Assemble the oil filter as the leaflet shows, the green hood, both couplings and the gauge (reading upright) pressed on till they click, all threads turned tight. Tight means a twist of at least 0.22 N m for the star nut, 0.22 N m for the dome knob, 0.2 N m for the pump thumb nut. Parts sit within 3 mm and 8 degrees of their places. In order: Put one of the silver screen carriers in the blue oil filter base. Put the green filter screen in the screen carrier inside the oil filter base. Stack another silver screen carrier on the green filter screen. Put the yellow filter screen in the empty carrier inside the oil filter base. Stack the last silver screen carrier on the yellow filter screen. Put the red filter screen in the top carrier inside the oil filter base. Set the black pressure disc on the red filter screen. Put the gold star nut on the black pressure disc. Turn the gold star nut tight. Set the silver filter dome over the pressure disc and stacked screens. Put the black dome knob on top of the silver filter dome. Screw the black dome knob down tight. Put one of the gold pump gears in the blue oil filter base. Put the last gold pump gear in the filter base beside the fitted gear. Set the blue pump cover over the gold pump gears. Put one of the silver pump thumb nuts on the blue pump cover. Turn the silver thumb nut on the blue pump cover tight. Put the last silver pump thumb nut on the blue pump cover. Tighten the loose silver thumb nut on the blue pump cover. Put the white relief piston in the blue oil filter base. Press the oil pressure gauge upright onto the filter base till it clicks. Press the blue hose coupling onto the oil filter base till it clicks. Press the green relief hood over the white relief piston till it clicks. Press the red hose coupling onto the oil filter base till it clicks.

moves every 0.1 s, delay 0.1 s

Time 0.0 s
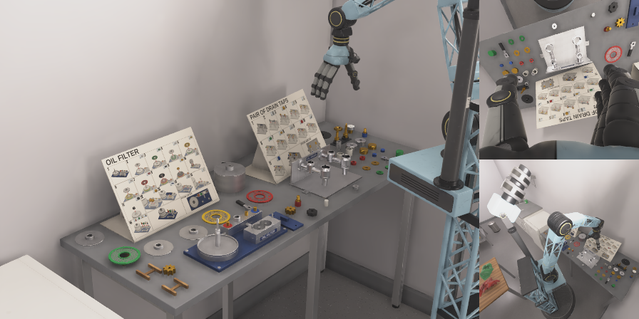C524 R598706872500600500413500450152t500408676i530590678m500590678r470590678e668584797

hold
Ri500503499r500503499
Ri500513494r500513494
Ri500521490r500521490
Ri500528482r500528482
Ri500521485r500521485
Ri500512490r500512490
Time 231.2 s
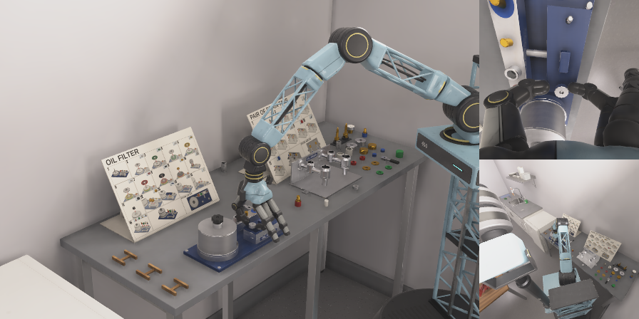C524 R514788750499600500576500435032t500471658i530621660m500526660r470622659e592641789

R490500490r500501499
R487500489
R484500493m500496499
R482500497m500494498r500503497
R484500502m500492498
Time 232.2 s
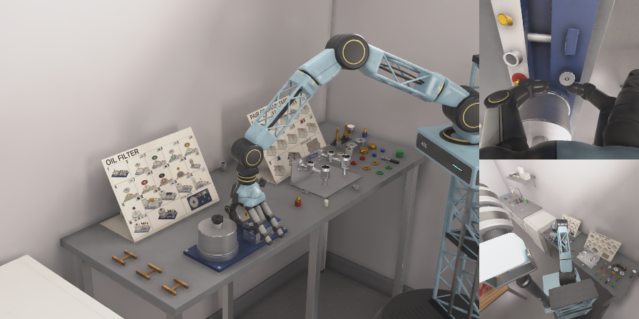C524 R511788743500600500576500435028t500471658i530624658m500523659r470622659e590646785

R512500511m500504501
R514501510
R518500506t500503499i500502498m500503501
R519501502t500505499m500502501
R518500498
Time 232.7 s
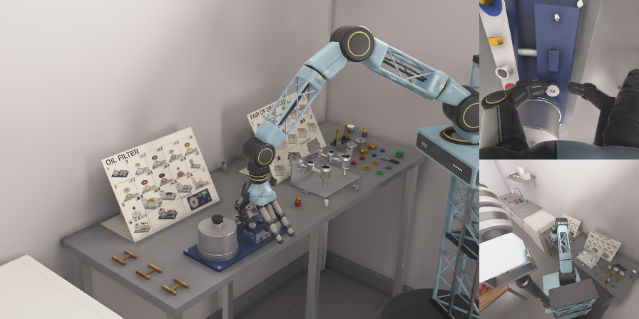C524 R518788746499600500576500435034t500467659i530623659m500525659r470622659e593640787

R512500497t500507498
R491500507t500506498
R471500517t500505498
R469500513t500503499
R480501500t500499500
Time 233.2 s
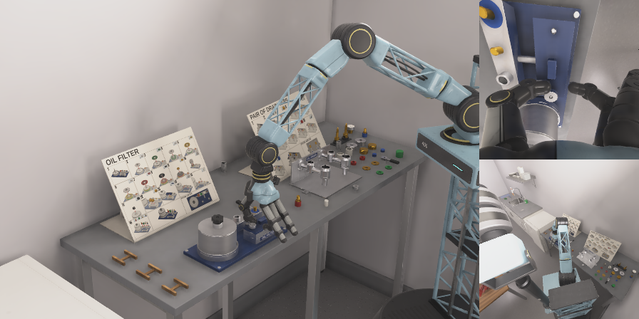C524 R518788749499600500576500435029t500474657i530623659m500526660r470622659e593639789

R488499491t500498501
R487499490t500497501
R484500494m500496499
R483500497m500494498
R484500501m500492497
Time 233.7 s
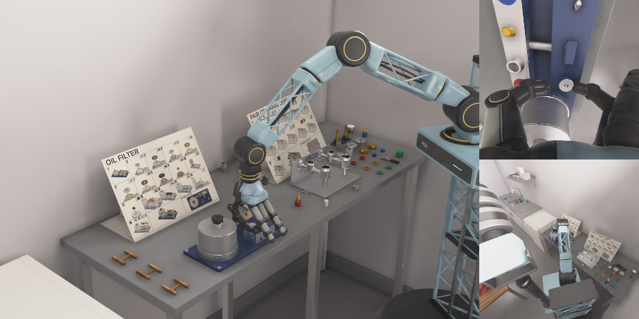C524 R510788747500600500576500435036t500473658i530623659m500532662r470622659e590645788

R489500502m500490497
R508500492m500490497
R527500481m500491497
R529499486m500495498
R519499501m500501500
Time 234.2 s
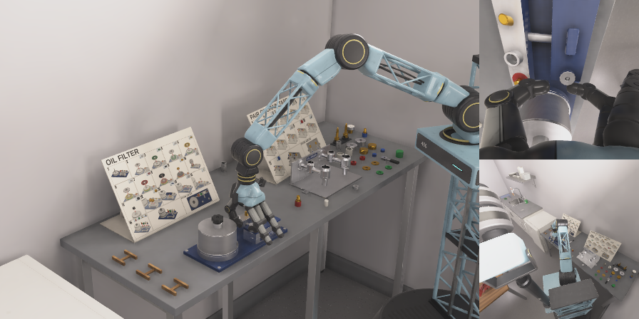C524 R511788743500600500576500435028t500472658i530623659m500523659r470622659e590646785

R512500511m500504502
R514501511
R517500506t500503499
R519501502t500505498m500502500
R519500498t500506498m500501500
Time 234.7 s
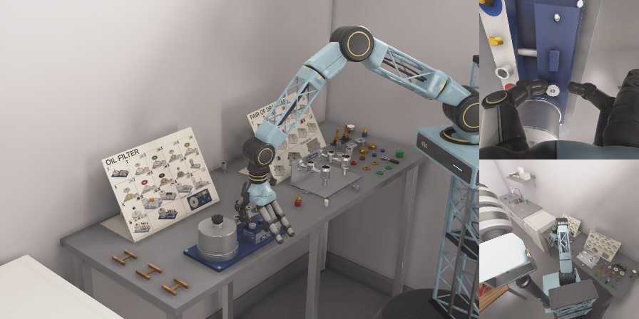C524 R518788746499600500576500435034t500468659i530623659m500525660r470622659e593640787

R513500497t500507498
R491500507t500506498
R470500518t500505498
R468500514
R481500500t500499500
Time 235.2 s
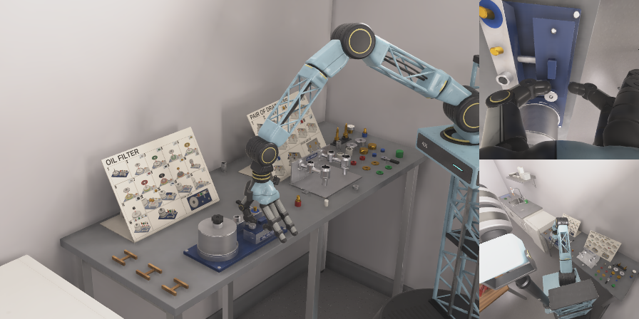C524 R518788749499600500576500435028t500474657i530623659m500526660r470622659e593640789

R489499490t500498501
R487499489t500497501
R484501494
R483500498m500494498
R484500502m500492498
